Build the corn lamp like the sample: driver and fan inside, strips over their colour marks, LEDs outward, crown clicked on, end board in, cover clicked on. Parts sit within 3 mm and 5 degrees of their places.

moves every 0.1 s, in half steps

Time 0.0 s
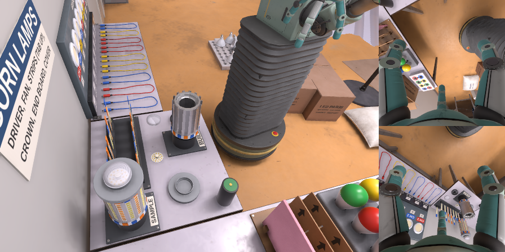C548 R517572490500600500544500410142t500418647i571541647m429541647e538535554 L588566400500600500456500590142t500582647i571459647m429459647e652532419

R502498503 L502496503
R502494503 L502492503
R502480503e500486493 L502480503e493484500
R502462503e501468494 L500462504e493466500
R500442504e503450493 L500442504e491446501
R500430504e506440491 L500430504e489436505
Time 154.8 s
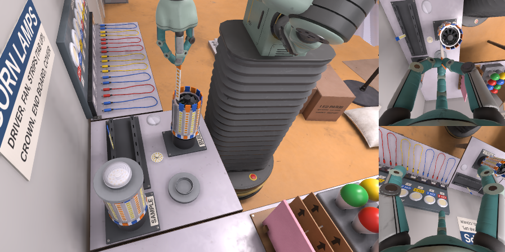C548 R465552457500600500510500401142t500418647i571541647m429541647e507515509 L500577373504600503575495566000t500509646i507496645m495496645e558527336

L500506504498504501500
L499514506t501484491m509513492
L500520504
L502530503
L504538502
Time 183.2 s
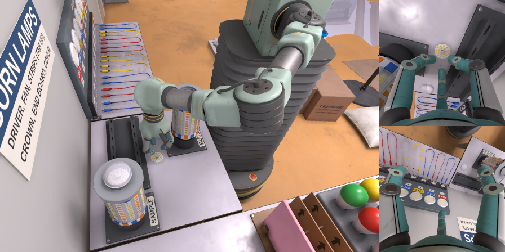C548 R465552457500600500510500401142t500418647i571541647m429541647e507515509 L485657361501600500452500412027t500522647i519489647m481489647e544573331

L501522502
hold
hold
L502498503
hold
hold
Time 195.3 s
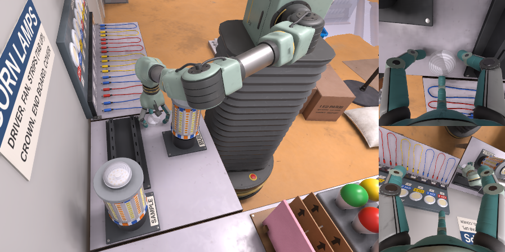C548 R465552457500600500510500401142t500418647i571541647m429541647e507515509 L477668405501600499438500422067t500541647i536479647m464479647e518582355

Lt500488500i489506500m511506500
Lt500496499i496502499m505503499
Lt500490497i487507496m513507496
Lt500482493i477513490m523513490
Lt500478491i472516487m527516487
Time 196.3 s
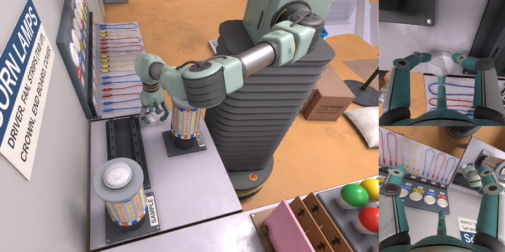C548 R465552457500600500510500401142t500418647i571541647m429541647e507515509 L477663405501600499438500422049t500531646i528484646m472483646e518579354

L506372498
L513346494
L518334491
L526332486
L534336479e537398476
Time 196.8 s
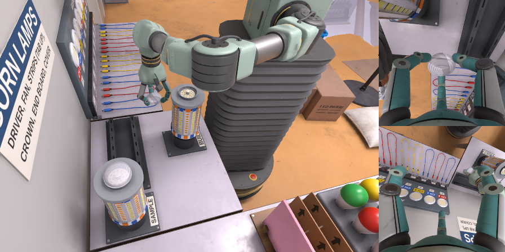C548 R465552457500600500510500401142t500418647i571541647m429541647e507515509 L479635403500600499438500422049t500531646i528484646m472483646e522562349

L546342468
L560348457
L579366445
L596386434
L605418426
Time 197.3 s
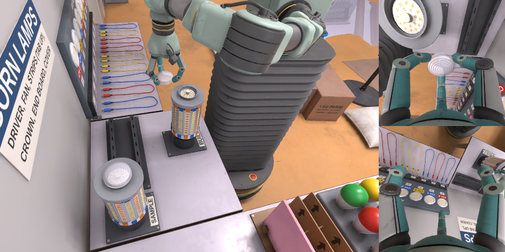C548 R465552457500600500510500401142t500418647i571541647m429541647e507515509 L491605394500600499438500422049t500531646i528484646m472483646e536545340

L605450426
L589482439
L565508457
L539520475t500481493i476515488m524516488
L520520490
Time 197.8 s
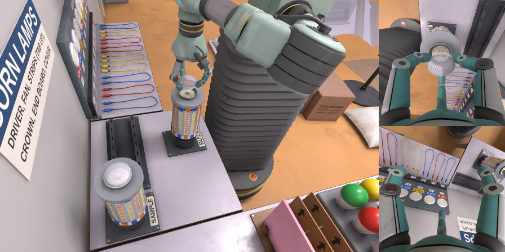C548 R465552456500600500510500401142t500418647i571541647m429541647e507515509 L508601382501600499438500422049t500532646i528484646m472483646e554546329

L506512498499500498500
hold
L501500502
hold
hold
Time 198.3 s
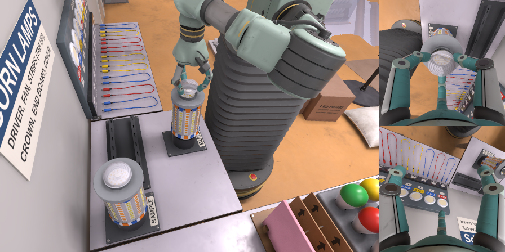C548 R465552457500600500510500401142t500418647i571541647m429541647e507515509 L509603381501600499438500422051t500533646i529484646m471484646e554547329

hold
L502498503
hold
L502498503
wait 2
L502500503
L502504503
L504512502
L504516502
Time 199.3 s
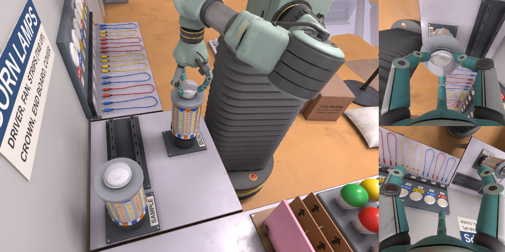C548 R465552457500600500510500401142t500418647i571541647m429541647e507515509 L509605381501600499438500422051t500533646i529484646m470483646e554548329

L503514501
L501510502
hold
L502500503
hold
hold
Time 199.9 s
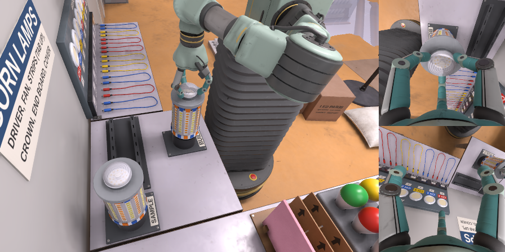C548 R465552457500600500510500401142t500418647i571541647m429541647e507515509 L509607381501600499438500422051t500533646i529484646m470483646e554549328

Lt500489497i486508496m513508496
Lt500499500i499500500m501500500
Lt500501500i501499500m499499500
Lt500503500i502499500m498499500
L503492501t500503500i503499500m497499500
L504484502t500503500i503499500m497499500
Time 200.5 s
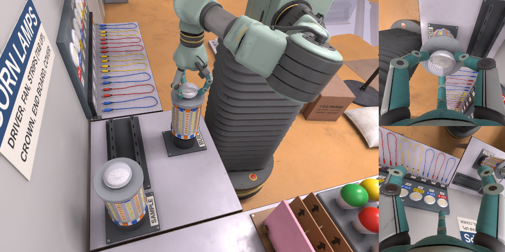C548 R465552457500600500510500401142t500418647i571541647m429541647e507515509 L509607381501600499438500422058t500537646i532482647m467482646e554549328

L502470503501500502500i502499500
L502460503t500502500i502499500m499499500
L502460503t500502500i501499500
L503466501501500502500i501499500
hold
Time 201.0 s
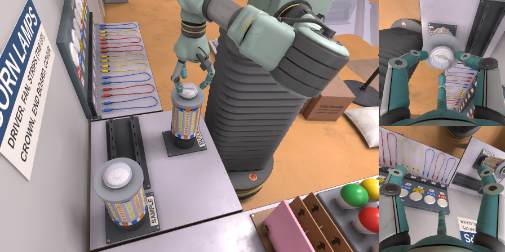C548 R465552457500600500510500401142t500418647i571541647m429541647e507515509 L509600381500600500438500422063t500540646i534481646m466481646e555546329

hold
L502494503m499499500
L502496503
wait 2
Lt500495500i496502500m504502500
hold
Lt500495500i496502500
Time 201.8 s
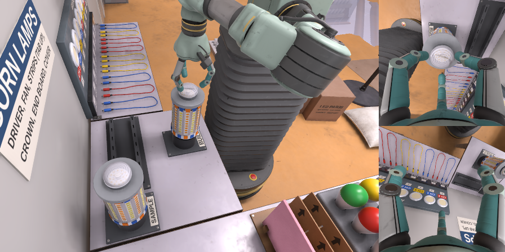C548 R465552457500600500510500401142t500418647i571541647m429541647e507515509 L509599381500600500438500422058t500536646i532482647m468481646e555546329

Lt500495500i496502500m504502500
Lt500495500i496502500m504502500
Lt500495500i496502500m504502500
Lt500495500i496502500m504502500
Lt500495500i496502500m504502500
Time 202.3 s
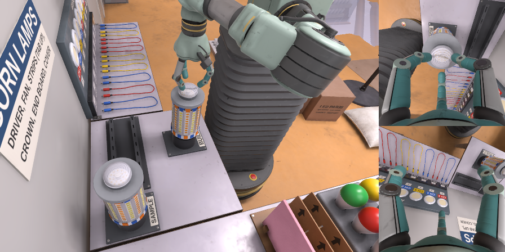C548 R465552457500600500510500401142t500418647i571541647m429541647e507515509 L509599381500600500438500422046t500529646i527485646m473484646e555546329

Lt500495500i496502500m504502500
Lt500495500i496502500m504502500
Lt500495500i496502500m504502500
Lt500495500i496502500m504502500
Lt500495500i496502500m504503500
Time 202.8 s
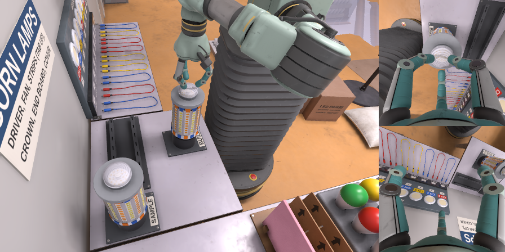C548 R465552457500600500510500401142t500418647i571541647m429541647e507515509 L509599381500600500438500422032t500522646i522488646m478487646e555546329

Lt500495500i496502500m504503500
Lt500495500i496502500m504503500
Lt500495500i496502500m504502500
Lt500495500i496503500m504502500
Lt500495500i496503500m504502500
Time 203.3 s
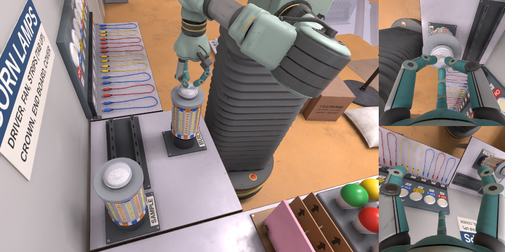C548 R465552457500600500510500401142t500418647i571541647m429541647e507515509 L509599381500600500438500422019t500514647i516490647m484490646e555546329

Lt500495500i496503500m504502500
Lt500495500i496502500m504502500
Lt500495500i495502500m504503500
Lt500495500i495502500m504503500
Lt500496500i495503500m504503500
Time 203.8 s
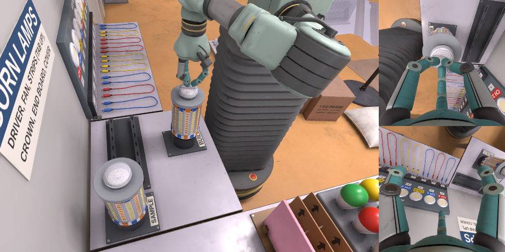C548 R465552457500600500510500401142t500418647i571541647m429541647e507515509 L509599381500600500438500422005t500507647i510494647m489494647e555546329

Li495503500m504502500
L501498502i495503500m505503500
L501502502i495503499m505503499
L501504502t500497499i496503498m503502499
L502506503t500494497i493504496m506503496
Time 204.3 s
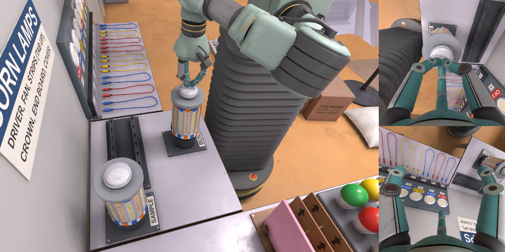C548 R465552457500600500510500401142t500418647i571541647m429541647e507515509 L509600381500600500438500422000t500506648i507495648m492496648e555546329

L502508503
L504510502
L503514501m505503497
L503516501t500488493i485509490m514508491
L503520501t500481488i477514482m523513483
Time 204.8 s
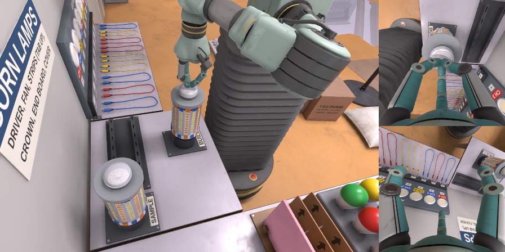C548 R465552457500600500510500401142t500418647i571541647m429541647e507515509 L509601381500600500438500422000t500505647i506496647m493496647e555547328

L503522501t500478485i473517478m526516479
L502524499
Lm525515480
Li474516479
hold
